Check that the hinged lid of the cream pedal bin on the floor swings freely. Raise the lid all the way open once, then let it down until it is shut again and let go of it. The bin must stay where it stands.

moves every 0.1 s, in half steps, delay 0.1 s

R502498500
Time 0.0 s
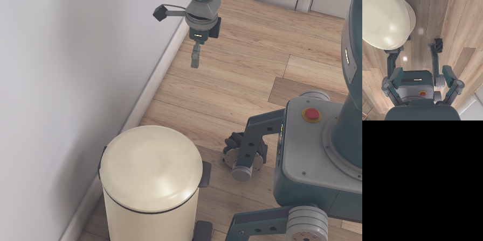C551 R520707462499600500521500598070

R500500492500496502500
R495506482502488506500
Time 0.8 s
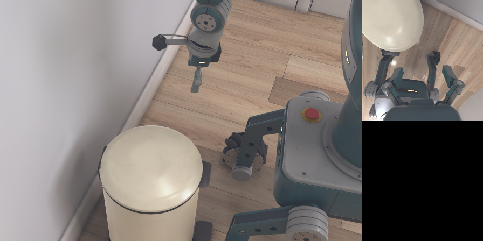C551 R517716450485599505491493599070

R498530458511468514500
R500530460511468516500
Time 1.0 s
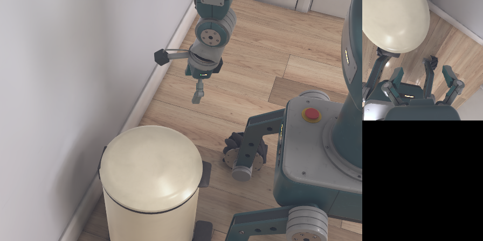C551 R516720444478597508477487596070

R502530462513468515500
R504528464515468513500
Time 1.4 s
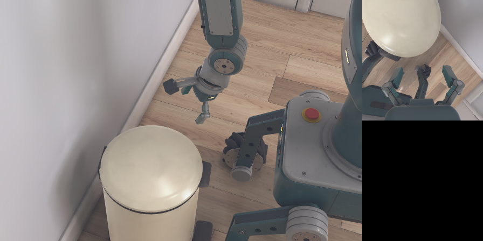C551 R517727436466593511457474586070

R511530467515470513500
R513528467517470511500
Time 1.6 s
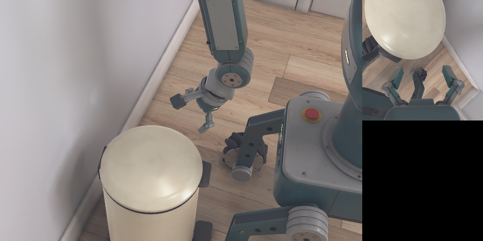C551 R518731432460591512448467579070

R517528469519470511500
R519528471519470513500
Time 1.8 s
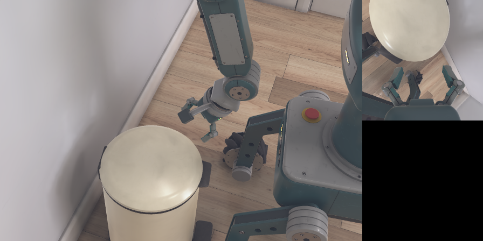C551 R520734428455588514441459570070

R521526475517470513500
R521526475519470513500
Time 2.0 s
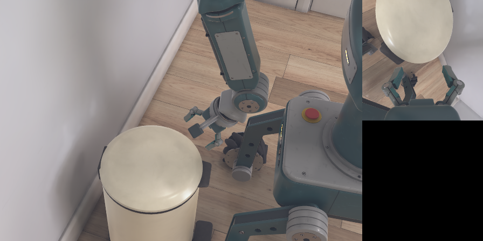C551 R521737426451586514437454563070

R523526477519470513500
R527524479519470511500
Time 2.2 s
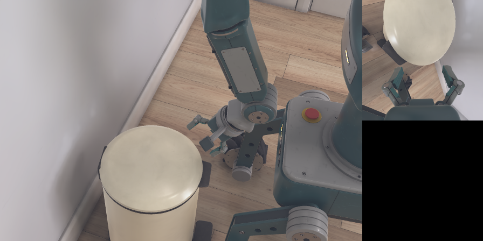C551 R523740423445582514433447552070

R529524481521472511500
R531524481521472513500
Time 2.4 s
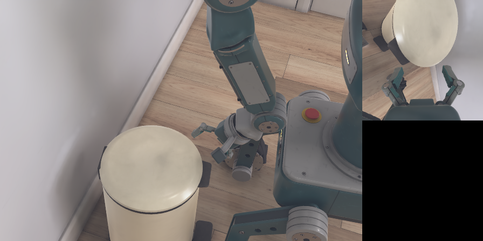C551 R527744421439578514430439537070

R533522482519474513500
R531518487519476511500
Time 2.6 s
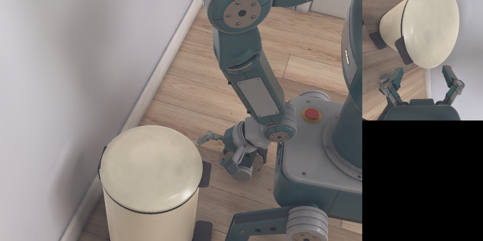C551 R530746419435575513430435528070

R526514491514480509500
R520508495510486506500
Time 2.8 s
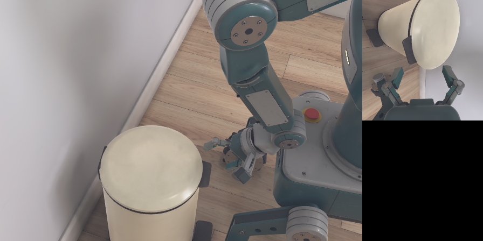C551 R534748417431571512431430516070

R512504497506492504500
hold
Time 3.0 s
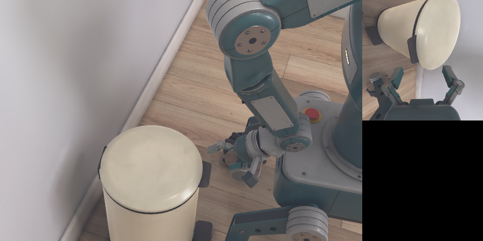C551 R535749417430570512431429512070

hold
hold
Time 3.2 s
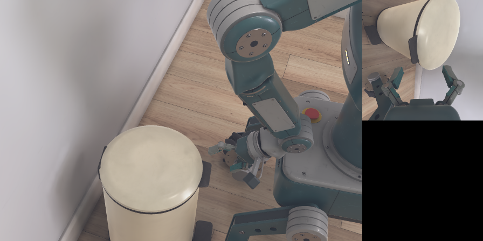C551 R535749417429570512431428511070

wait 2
R502496500
hold
R502496502
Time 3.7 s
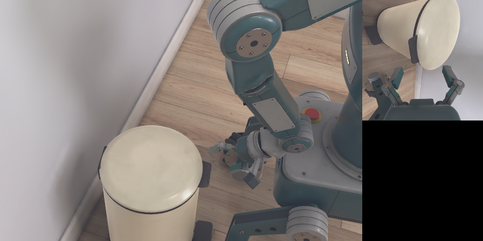C551 R535749417429570512431428511070

hold
hold
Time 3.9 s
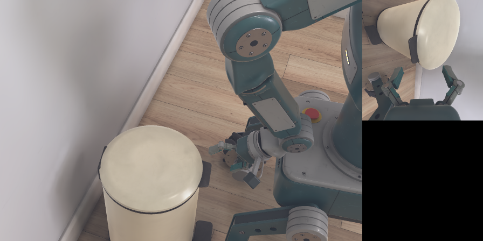C551 R535749417429570512431428511070

R490508500
R478522499
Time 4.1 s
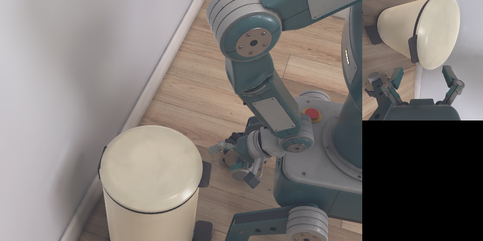C551 R535749417429570512431428511070

R470534501500502500500
R464538502
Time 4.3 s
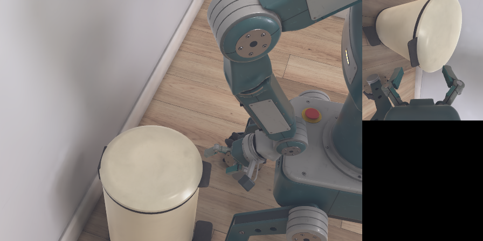C551 R531754417429569512431428512070

R462536502
R462530504
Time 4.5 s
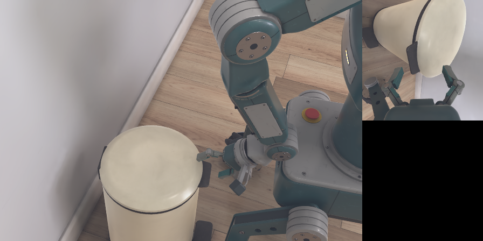C551 R527758417429569513432428512070

R470520505
R478510505
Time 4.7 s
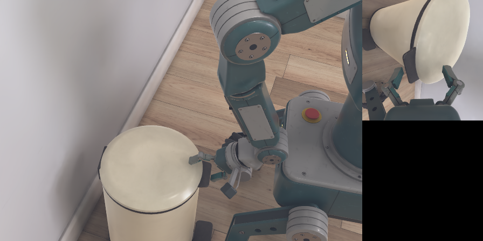C551 R523761418429569513432428512070

R488490503
R494468502498500500500
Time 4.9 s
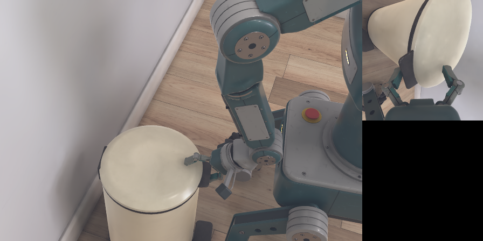C551 R521761418429570513431428512070

R496448500
R492432500498498502500
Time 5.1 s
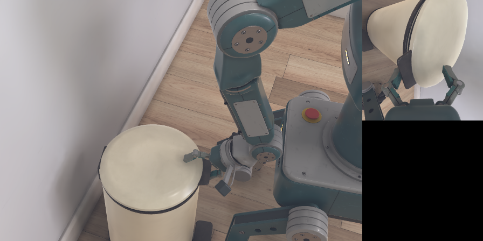C551 R521756418429570512431428512070

R486416503496496502500
R478404505494496502494
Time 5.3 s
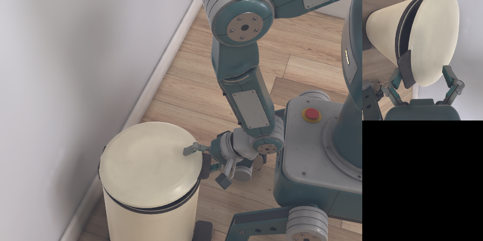C551 R520747418429570510431428512070

R470398505494494500500
R464396508492492496482
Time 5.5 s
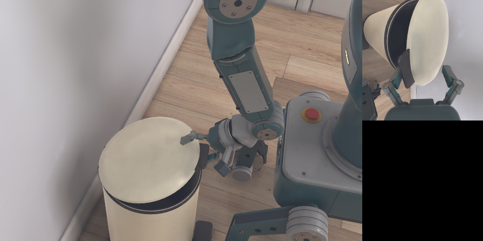C551 R517737419429570507431429512065

R456400510492494490500
R452408510491496486479
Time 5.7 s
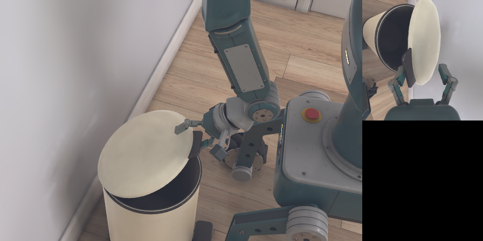C551 R513726420432573503428432513051

R446416510493498482500
R441422513495500478479
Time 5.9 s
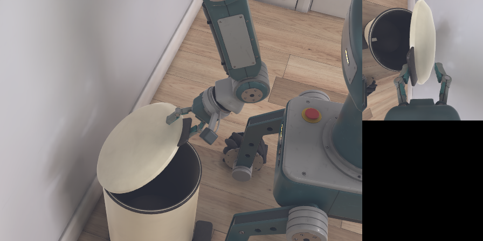C551 R507718421436577501424437514038

R431430513497500474500
R425438513499502472482
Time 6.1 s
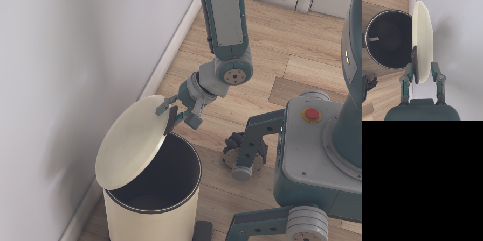C551 R500710422444583500418445515024

R419446514501502470500
R413452516499502472500
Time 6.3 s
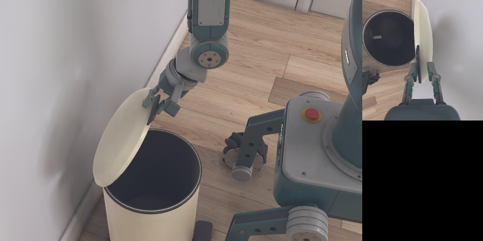C551 R491705423453588501413454515014

R405460516499502474500
R401470517501502478500
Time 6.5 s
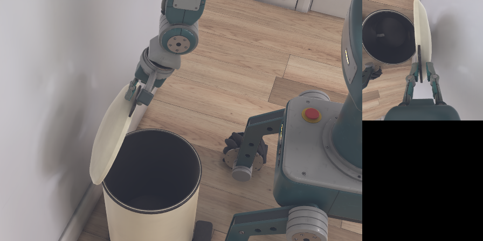C551 R481701425462593501409463516014

R409480516499502484500
R421488516499502488500
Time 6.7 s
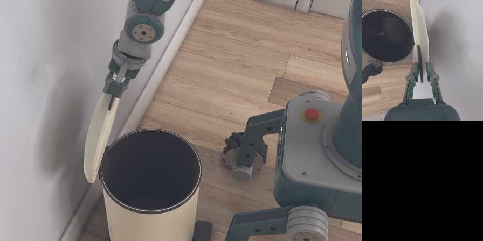C551 R470699427469595501406469517014

R437494513
R450498510500500498500
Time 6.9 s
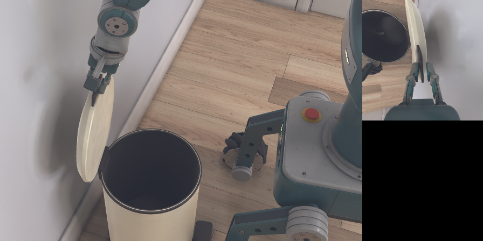C551 R463698428471596501406472517014

R468500507500500498500
R482498505
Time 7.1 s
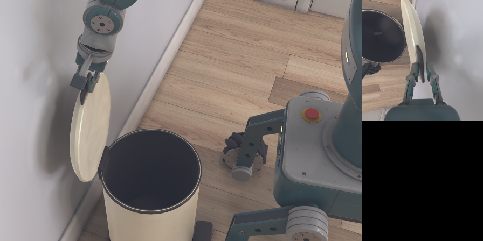C551 R459699429472596501405473517013

R494498502
hold
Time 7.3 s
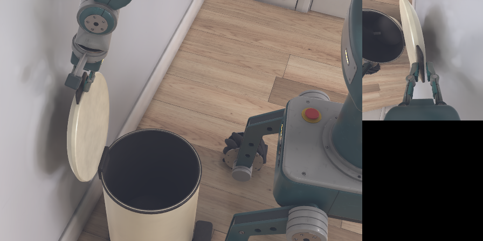C551 R458699429473596501405473517013

hold
hold
R514494497
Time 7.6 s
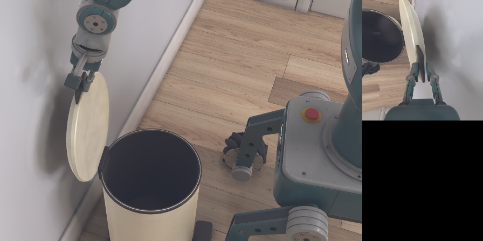C551 R458699429472596501405473517014

R528492495500500502500
R544492494500498504500
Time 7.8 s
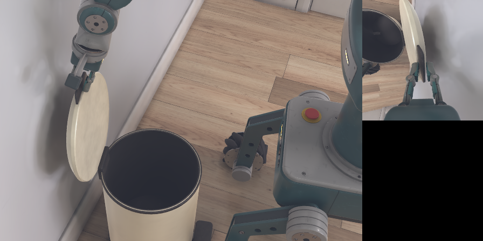C551 R460699429472596501405472517014

R558496491500498506500
R572502489500500508500
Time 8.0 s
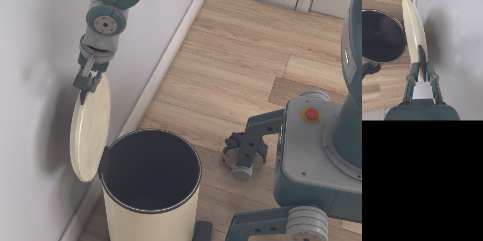C551 R465698428470596501406471516014

R583508486501500512500
R591514486501500516500
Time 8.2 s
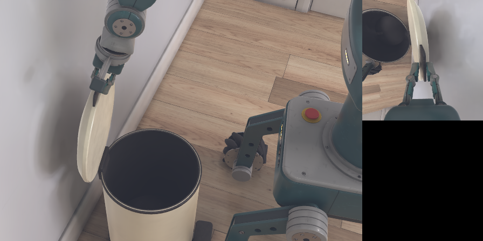C551 R473699426467594501407467516014

R593520486501498520513
R587530486499498522500
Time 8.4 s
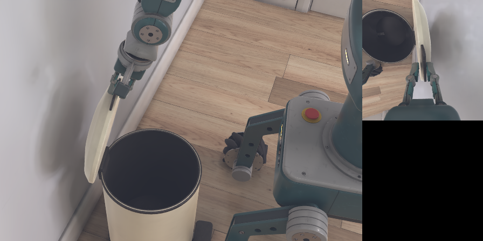C551 R482701425461592502409461516014

R580536488499498524523
R574542489501498526500
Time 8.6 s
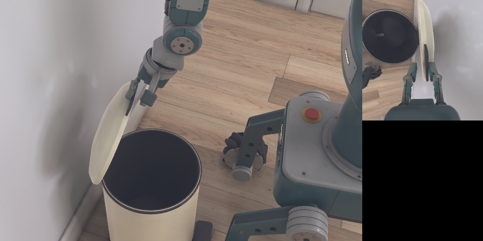C551 R492705423453588501413454515029

R572548489501498526516
R566554491501498526500
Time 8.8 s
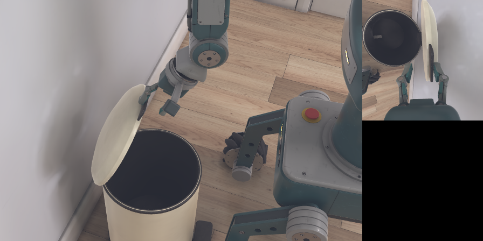C551 R499710422445583501418445514041

R558560491503498524517
R552568492505500522500
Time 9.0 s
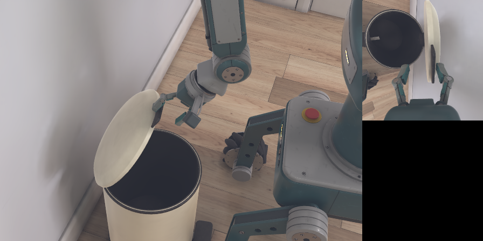C551 R506716421437578501423438514052

R546574492507502518514
R540578492507504514500
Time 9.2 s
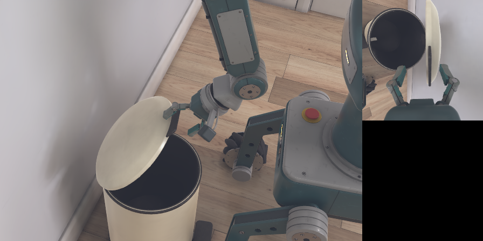C551 R512724420432573503428432512064

R534582494506506510500
R530586495506506504500
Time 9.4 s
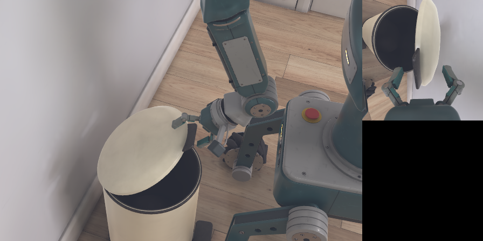C551 R516733419429570505431429512070

R526586497506506500500
R520576497504506500500
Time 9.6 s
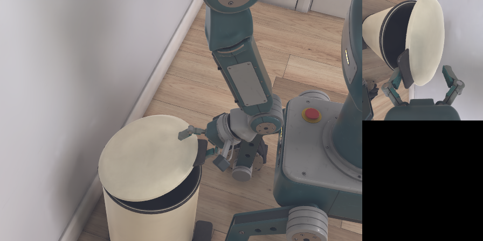C551 R519743418428569509432428512070

R512564497504504500500
R508548500
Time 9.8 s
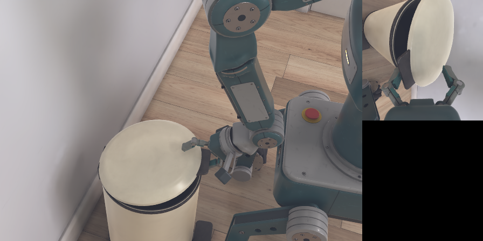C551 R520752418428569511432428512070

R504534500
R502522500
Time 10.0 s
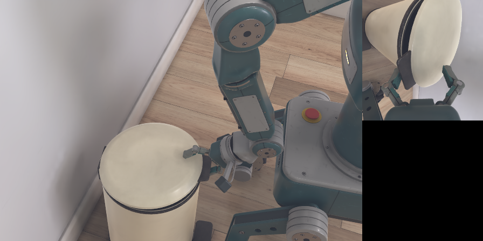C551 R521757418429569512432428512070

R500514500
R500508500
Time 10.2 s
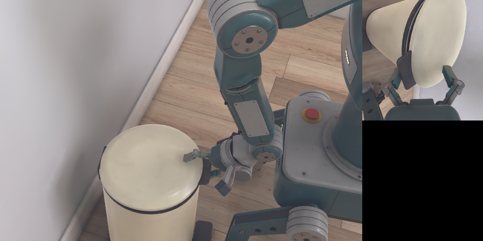C551 R521759418429569512432428512070

R500504500
R500502500
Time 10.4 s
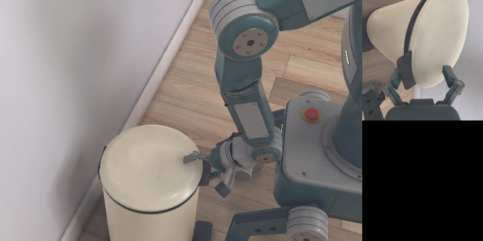C551 R521760418429569512432428512070

R500502500
R502502500
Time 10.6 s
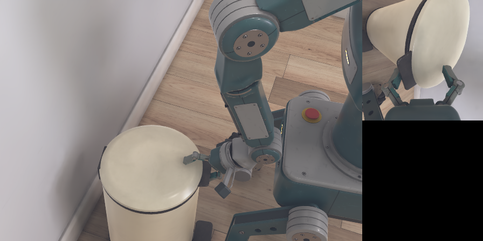C551 R521761418429569512432428512070

R502502500
hold
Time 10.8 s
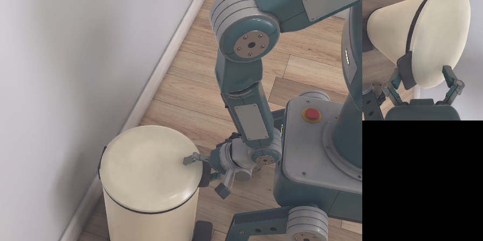C551 R521761418429569512432428512070

R502498502
R502498502
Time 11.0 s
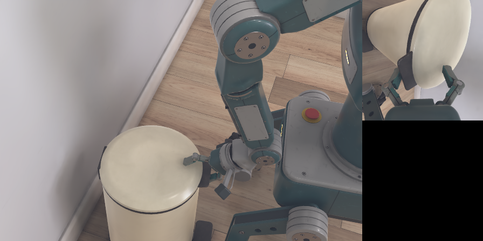C551 R521762418429569512432428512070

hold
R504496500
R514492499500502500500
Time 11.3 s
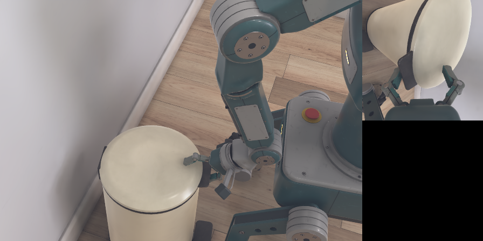C551 R521762418429569512432428512070

R524486497
R538470494
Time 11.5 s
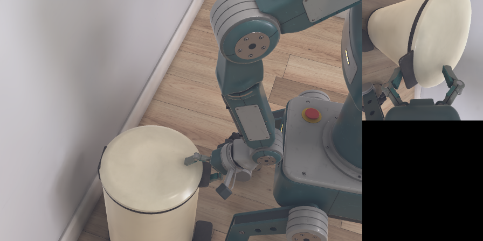C551 R523761418429569513432428512070

R550452492
R556434491
